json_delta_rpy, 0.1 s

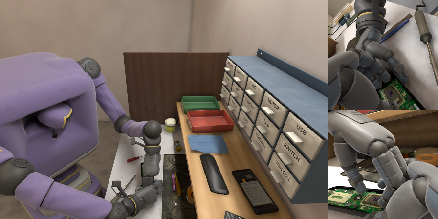R 558 132 15, -50 61 -61, 70 70 14, 46, tips 20 10 106, 26 71 106, 7 71 106. L 550 142 33, -3 4 -100, -61 79 5, 32, tips 17 -16 105, 26 -64 106, 7 -64 106. Camera 893 -230 650, -51 70 -51, 81 59 1

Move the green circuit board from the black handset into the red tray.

{"right": {"grip": 0.37}, "left": {"grip": 0.40}}
